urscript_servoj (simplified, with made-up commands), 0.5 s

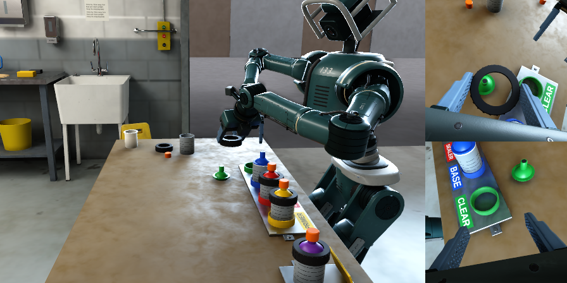R joints 104 58 -121 134 -90 26 -10, 340 -66 91, 11 70 -70, 99 -16 0, 82. L joints 73 59 -70 122 -86 58 -14, 422 100 148, 19 -64 -75, -96 -29 0, 68. Torso joints 389. Base. Camera 577 1263 490, -8 -95 -29, -100 8 1
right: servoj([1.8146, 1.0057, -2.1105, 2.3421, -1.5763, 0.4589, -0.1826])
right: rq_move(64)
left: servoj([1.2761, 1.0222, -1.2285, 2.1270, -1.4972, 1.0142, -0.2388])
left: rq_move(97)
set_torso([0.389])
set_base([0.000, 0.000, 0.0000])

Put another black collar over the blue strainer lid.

right: servoj([1.3967, 0.7119, -1.8259, 2.0628, -1.1703, 0.3580, -0.7966])
left: servoj([1.1924, 1.3123, -1.1609, 2.3359, -1.2518, 1.0259, -0.5425])
left: rq_move(119)
